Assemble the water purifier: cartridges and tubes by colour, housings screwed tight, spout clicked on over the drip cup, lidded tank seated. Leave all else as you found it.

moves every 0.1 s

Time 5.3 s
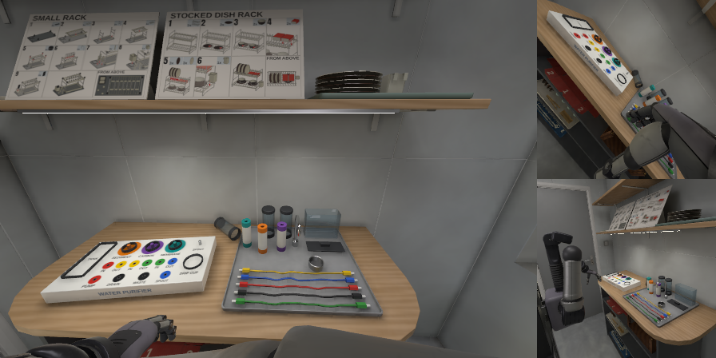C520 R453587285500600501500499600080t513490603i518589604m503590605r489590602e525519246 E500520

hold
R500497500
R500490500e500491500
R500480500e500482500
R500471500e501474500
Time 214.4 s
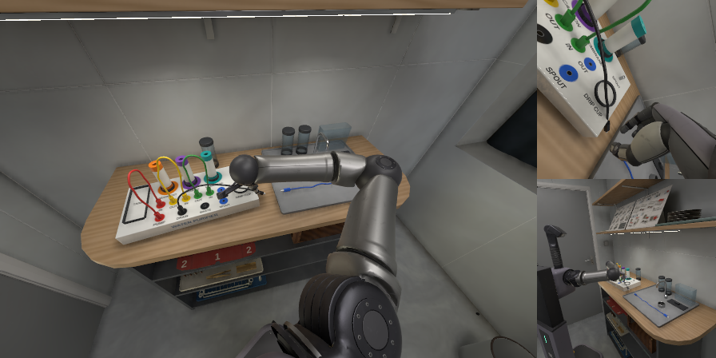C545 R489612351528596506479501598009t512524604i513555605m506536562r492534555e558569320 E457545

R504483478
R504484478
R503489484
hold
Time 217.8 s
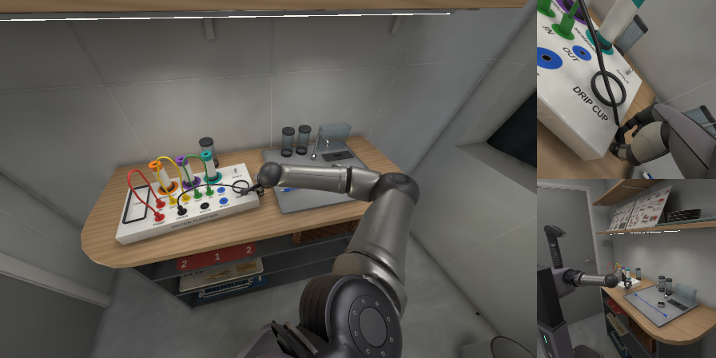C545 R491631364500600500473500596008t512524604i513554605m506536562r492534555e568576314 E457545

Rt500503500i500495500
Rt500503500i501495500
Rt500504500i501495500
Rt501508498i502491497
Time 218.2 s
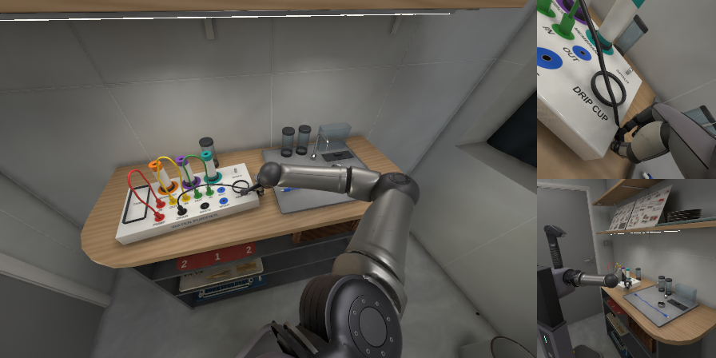C545 R491631364500600500472500596004t513526605i513550606m506536562r492534555e568576314 E457545

Rt503525489i505476487m500500498r500500498
Rt506538477i508464474m500500497
Rt506540473i509463471r500500498
Rt506540473i509462471m500500497r500500498
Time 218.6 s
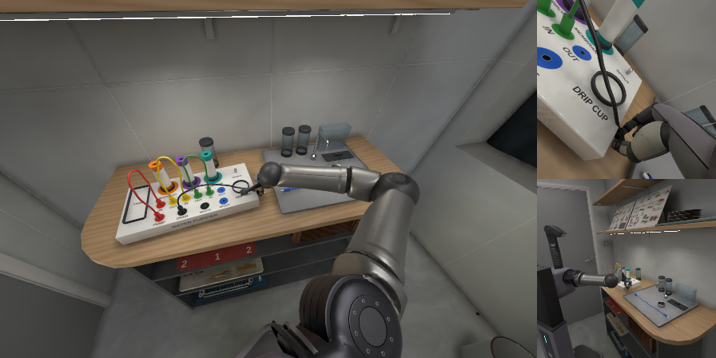C545 R491631364500600500472500596001t513529604i513548605m506537559r492534553e568576314 E457545

Rt507540474r500500498
Rt507538475i510460470m500500497r500500498
Rt508536476r500500498
hold
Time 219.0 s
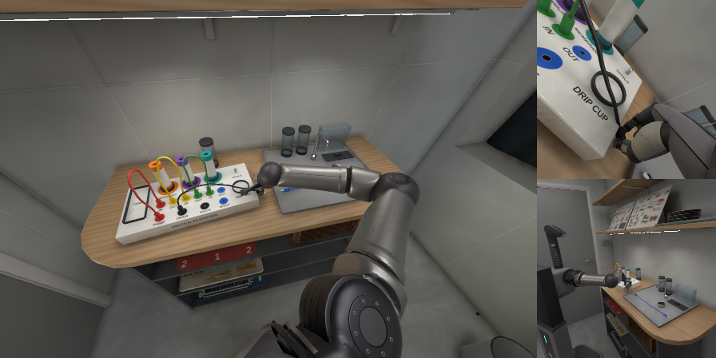C545 R491631364500600500472500596000t512531603i513550605m506537556r492534551e568576314 E457545

Rm500500498r500500498
hold
R500494500500499501500m500500498r500501498
R500485500499497503500
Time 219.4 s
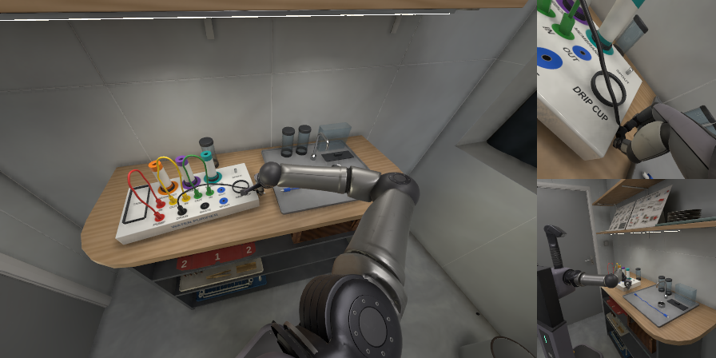C545 R491631364500600500472500596000t512531603i513550605m506537554r492535549e568576314 E457545

R501470501498494506500
R501456501496490508500m500501499r500501499
R490455504495487511500
R469467508494484513500
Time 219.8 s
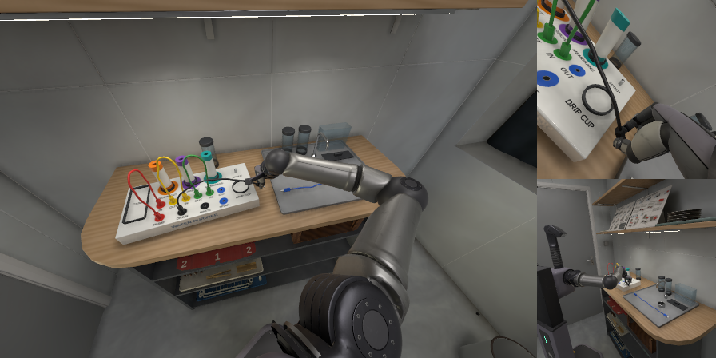C545 R491620365492600496464501593000t512531603i513550605m506538553r492536548e571577312 E457545

R452484511494483514500
R444497512494485513500
R453507509496489510500e473492519
R469513505497493507500
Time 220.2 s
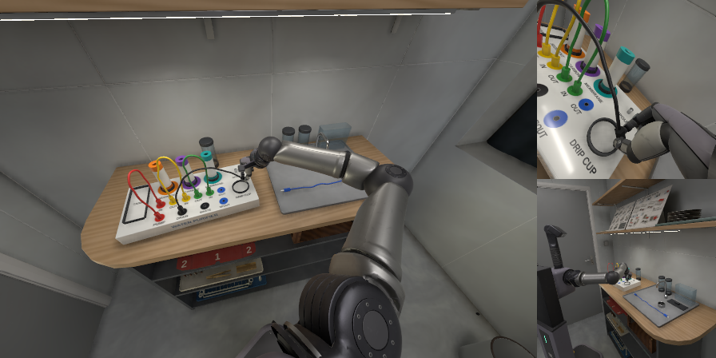C545 R475617368480597487448501586000t512531603i513550605m506538553r492536547e563572318 E457545

R484514502
hold
R498505500
hold
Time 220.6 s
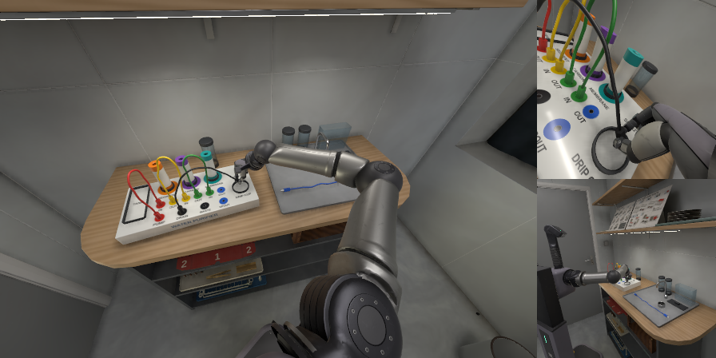C545 R471621369477596485445501584000t512531603i513550605m506538553r492536547e560572319 E457545

hold
hold
hold
Rt504521491i505476489
Rt499500500i500499500
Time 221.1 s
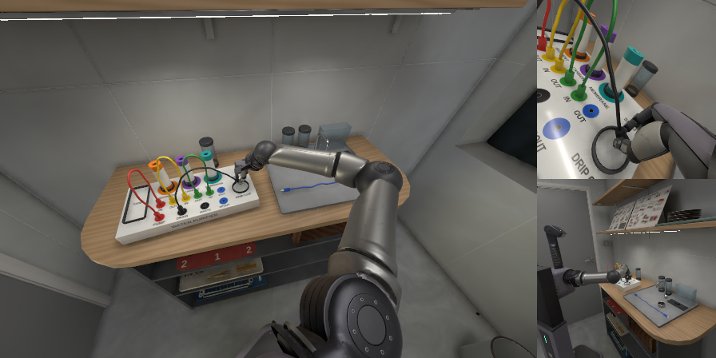C545 R471621369477596485446500584001t512530603i513550605m506538553r492536547e560572319 E457545

Rt500499500i500502500
Rt500498500i500503500
Rt500498499i500503499
Rt500492500i500507500m500500502r500499502
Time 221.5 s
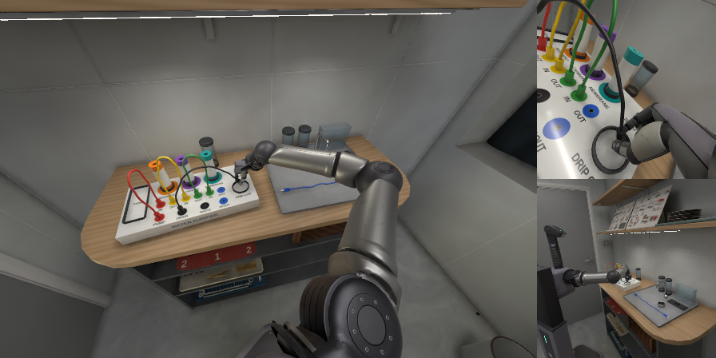C545 R471621369477596485446500584005t512528603i513554605m506538553r492536547e560572319 E457545

Rm500501503r500499504
Rt501494501i500503500m500500505r500498505
Rm499500505r500499505
Rm499499504r500499504
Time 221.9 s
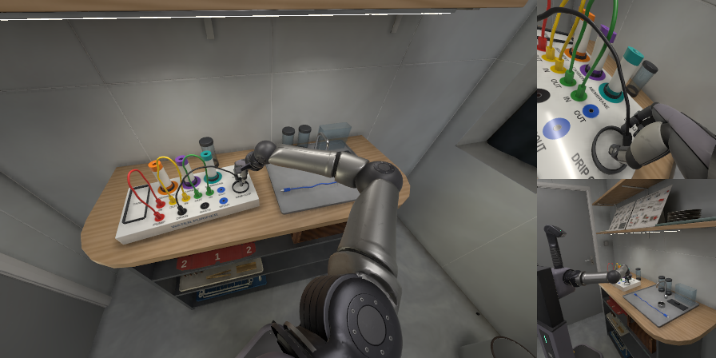C545 R471621369477596485446500584015t513520604i513559605m506538558r492534553e560572320 E457545

Rm500499503
Rm500499503
Rm500500502
hold
Rm500500501
hold
R500496499
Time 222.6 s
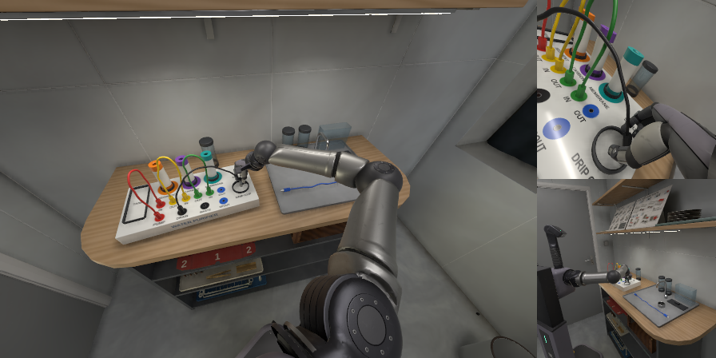C545 R471621369477596485446500584015t513520604i513558605m505536562r492534555e560572320 E457545

R501493499
R500485499502499497500
R498476498505499492500t501513497i501488497m500500499r500500499
R496470497508499488500t500503500i500498500m500501500r500500501
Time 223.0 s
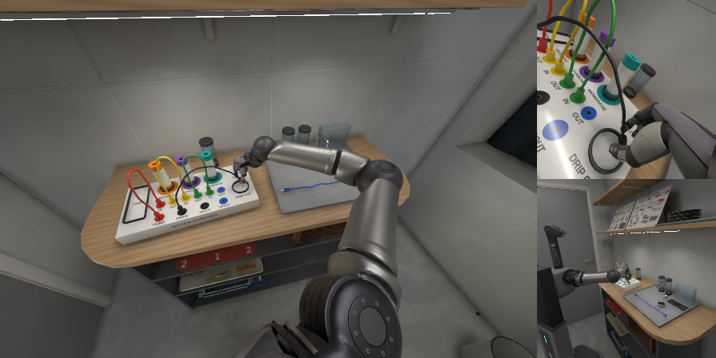C545 R471616369482597487445500584007t513525603i513553604m505536562r492534555e560572319 E457545

R494472496509500487500t500511497i501490497m500500499r500501500
R495479496508500489500t502525490i504476489m500500498r500501498
R496488497t500502500i500498500m500499500r499500500
Rt501511496i501490496m500500499r500500499
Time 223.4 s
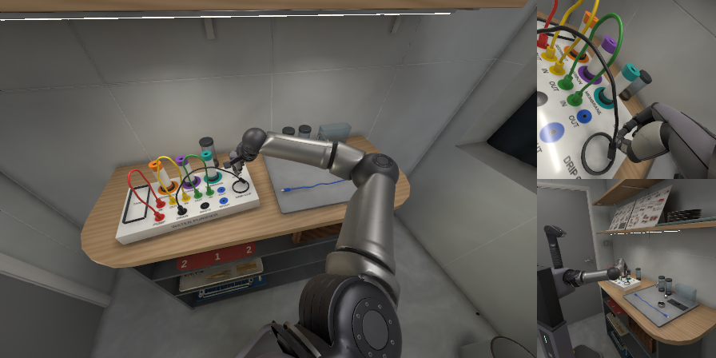C545 R471610368493600495445500584000t513534601i514545602m505536561r491534554e557568321 E457545

Rt500489504i498511504m500500502r500499502
hold
hold
hold
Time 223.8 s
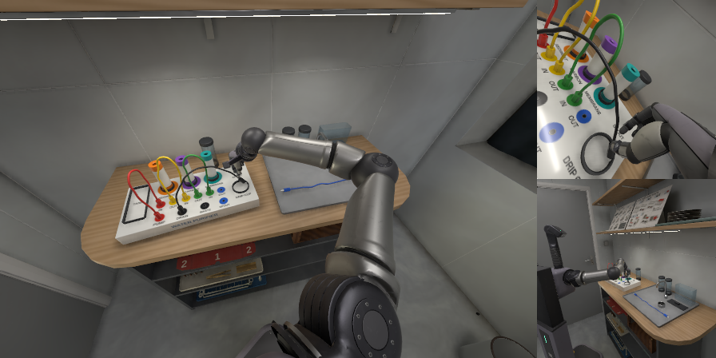C545 R470610368493600495445500584007t513525605i513554605m505536563r492533556e556568321 E457545

R501501500500508501500t500498500
R503504502499515501500
R504508504499524502500
R504510504499527502500
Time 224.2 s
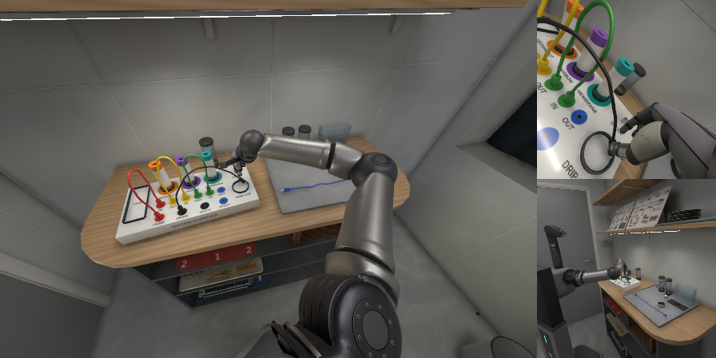C545 R471611369491599496460500592009t513524605i513554605m505537563r492533556e556568321 E457545

R500514503499523502500
R497515501499515502500t499505500i500496500
R495512499500508501500t500506500i501495500
Rt500506500i501494500
